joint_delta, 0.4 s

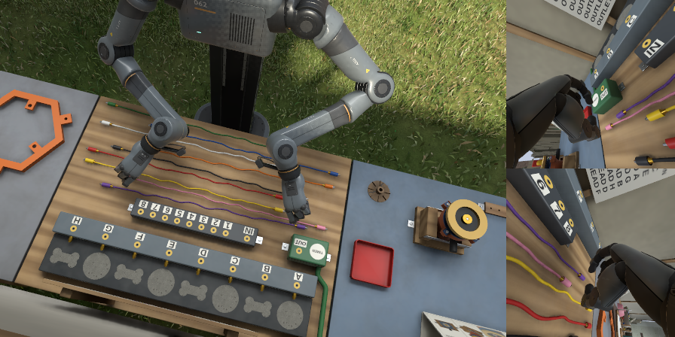R joints 14 32 -50 105 -25 -96 54, 509 -222 66, 1 -58 -81, 97 -19 15, 13, tips 17 26 107, 26 66 109, 6 44 75, -13 41 67. L joints 13 63 -45 120 -2 -86 61, 515 343 121, 3 51 -86, -97 -18 -14, 12, tips 17 -26 107, 26 -65 109, 6 -44 75, -13 -41 67. Torso joints 757. Base. Camera 877 175 1236, -38 0 -92, -22 97 9

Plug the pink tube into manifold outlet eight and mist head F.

R495496493477494519516498t500501500i500499500m500499500r500499500 L520434420394413512542494t501497499i500502499m500500499r500500499 B500500500
